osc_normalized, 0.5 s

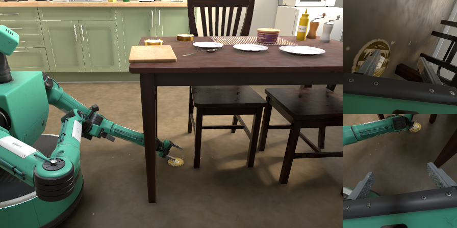R 426 26 397, 38 60 -71, 84 -53 -1, 110. L 803 379 51, 84 16 -52, 51 10 85, 79. Camera 712 -1059 1021, 3 90 -43, 100 -4 0

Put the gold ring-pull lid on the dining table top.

[0.000, -0.002, 0.000, 0.000, 0.000, -0.001, -1.00, -0.270, -0.055, 0.002, 0.000, 0.000, -0.001, -0.45]
